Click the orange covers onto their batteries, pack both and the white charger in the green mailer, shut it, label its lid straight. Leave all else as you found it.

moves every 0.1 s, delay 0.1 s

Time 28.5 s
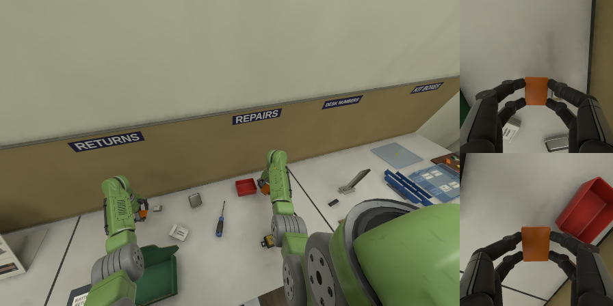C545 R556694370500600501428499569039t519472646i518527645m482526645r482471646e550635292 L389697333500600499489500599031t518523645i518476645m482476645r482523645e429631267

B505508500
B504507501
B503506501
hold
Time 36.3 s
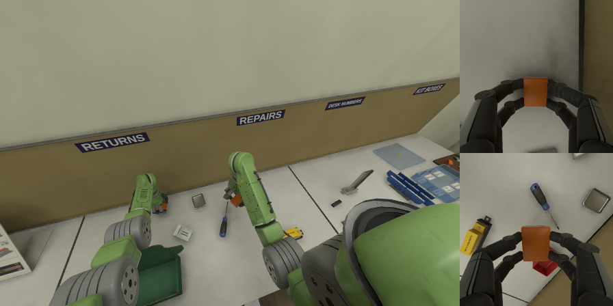C545 R512667340499600500422499563039t519472646i518527645m482526645r482471646e540627272 L404716353499600501490499600031t518522645i518475645m482475645r482522644e429624287

L501506496
L501501496
L501496496
L501488496
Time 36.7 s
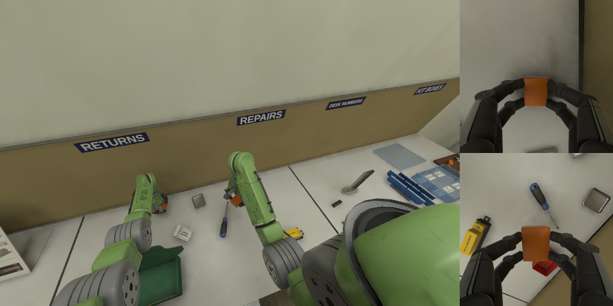C545 R513667339499600500422500563039t519472646i518527645m482526645r482471646e541627271 L405715352499600500490500600031t518522645i518475645m482475645r482523645e431625284

L501478497
L501467498i500536484m500536484r500465484
L501462498
L501466499
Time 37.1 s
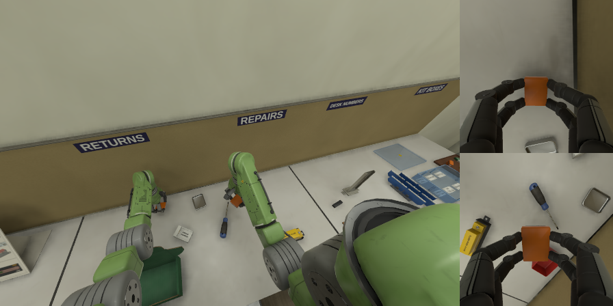C545 R513667338500600500422500563039t519472646i518527645m482526645r482471646e541627270 L405707350500600500490500600031t518523645i518476645m482476646r482523645e433628279

L501474499
L500486500t500477491i500535485m500535485r500466485
L500495500
hold
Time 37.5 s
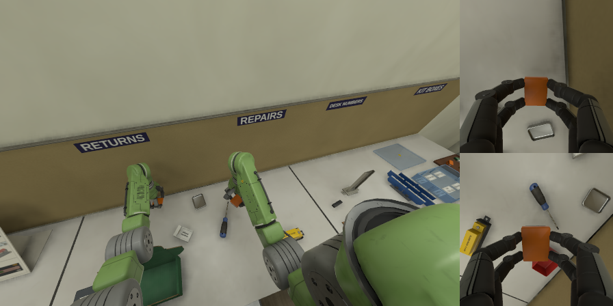C545 R513667339500600500422500563039t519472646i518527645m482526645r482471646e541627270 L405696351500600501490499600031t518523645i518475645m482475646r482523645e433627278

hold
L503493499500493500500t500477491i500533486m500533486r500468486
R501499499500499499500 L506487499500487500500
L508483500500483500500
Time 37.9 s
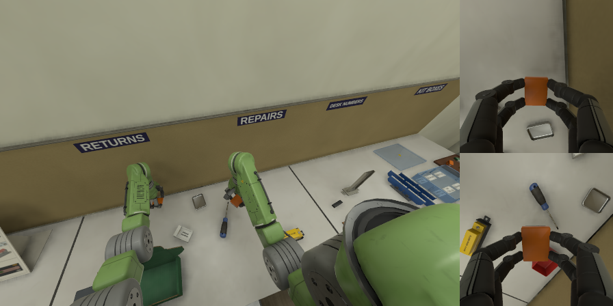C545 R513667339500600500422500563039t519472646i518527645m482526645r482471646e541627270 L406695351500600500486500599032t518523645i518476645m482476646r482523645e433627278

L509483500500482500500t500478491i500532486m500532486
L509482500500481500500
L509482500500481500500
L509482500500481500500
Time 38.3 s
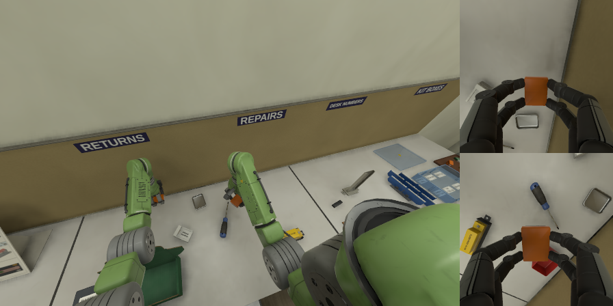C545 R513667339500600500422501562039t519472646i518527645m482526645r482471646e541627270 L409688351500600500461500592032t518523645i518476645m482476646r482523645e435627278

L509481500500481499500
L509482500499481499500
L508483500499482500500
L507484500500484500500
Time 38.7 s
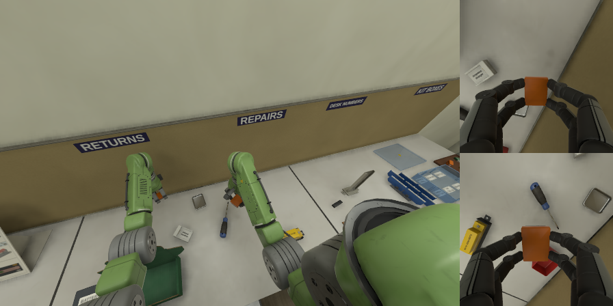C545 R513667339500600500422501562039t519472646i518527645m482526645r482471646e541627270 L413680351500600500436500577032t518523645i518476645m482476646r482523645e436626278

L506486499500486500500
L504492499500492500500
hold
L501499499
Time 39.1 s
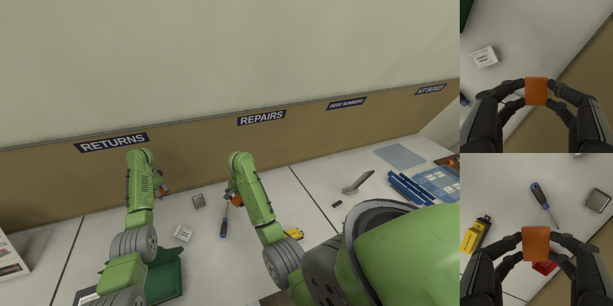C545 R513667339500600500422500562039t519472646i518527645m482526645r482471646e541627270 L415675352500600500423500563032t518523645i518476645m482476646r482523645e437625278

hold
hold
B497505500
B491513500
B484523500
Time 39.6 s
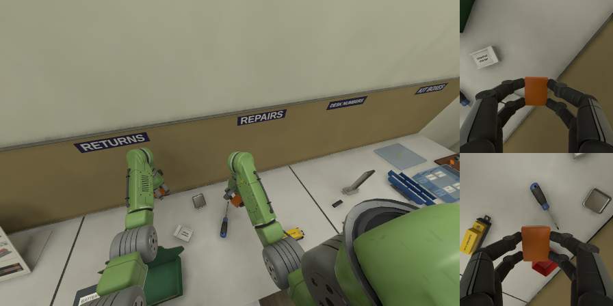C545 R513667338500600499422500562039t519472646i518527645m482526645r482471646e540627270 L415675351500600500423500563032t518523645i518476645m482476646r482523645e437625278

B478531500
B473539500
B468546500
B465551500
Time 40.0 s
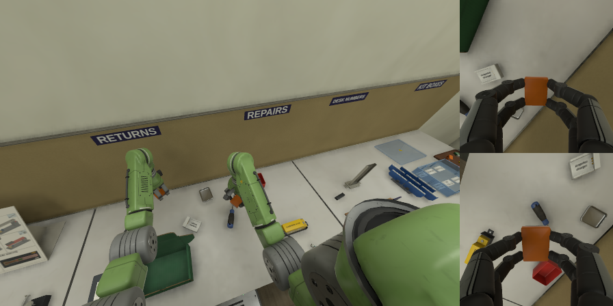C545 R512667338500600500422500562039t519472646i518527645m482526645r482471646e542627271 L415675351500600500423500563032t518523645i518476645m482476646r482523645e438625279

B463553500
L500499500500499500500 B463554500
B463554500
L501500499500500500500 B464553501
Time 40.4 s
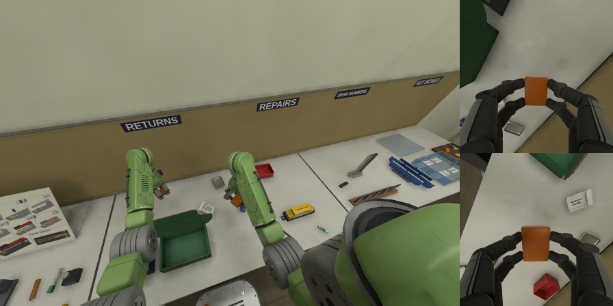C545 R513667339500600500422501562039t519472646i518527645m482526645r482471646e543627273 L415675352500600500422500563032t518523645i518476645m482476646r482523645e440625281

L501500499 B466549501
B470544500
B474537500
B479530500
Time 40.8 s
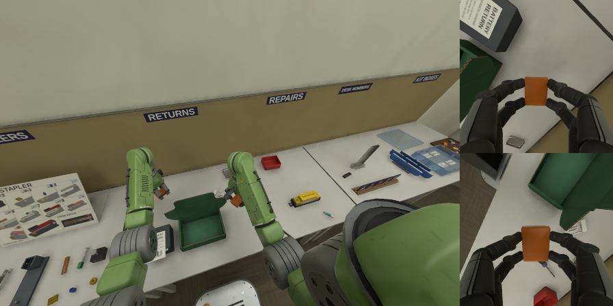C545 R514666339501600500422501562039t519472646i518527645m482526645r482471646e542627272 L416675352500600500422500563032t518523645i518476645m482476646r482523645e438625280

B485521500
B492512500
hold
hold
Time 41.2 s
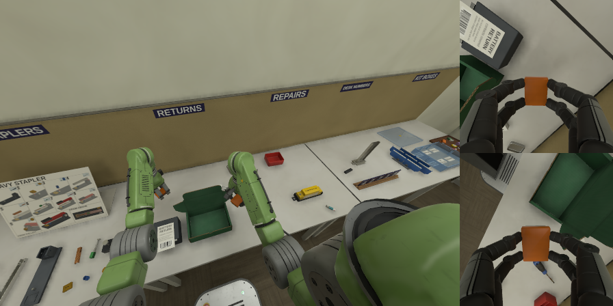C545 R514667340501600500422501562039t519472646i518527645m482526645r482471646e542627272 L416675353500600500422500563032t518523645i518476645m482476646r482523645e439625281

hold
hold
R499498496
hold
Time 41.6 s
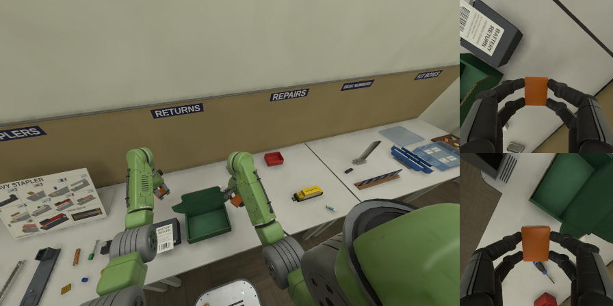C545 R513667338500600500422501562039t519472646i518527645m482526645r482471646e540627269 L415675351500600500422500563032t518523645i518476645m482476646r482523645e437625278

hold
hold
hold
hold
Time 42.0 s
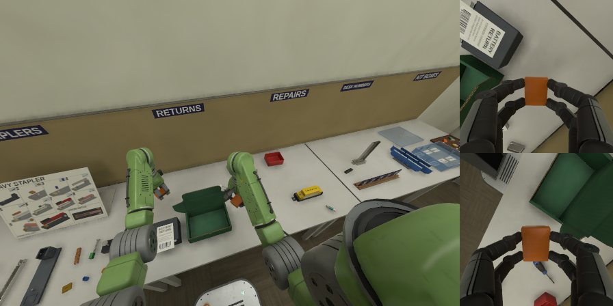C545 R513667339501600500422500562039t519472646i518527645m482526645r482471646e541627271 L415675352500600500422500563032t518523645i518476645m482476646r482523645e437625279

hold
hold
R500503498e500505501 L500504498e500504501
R500512498e499513501 L500512498e500512501
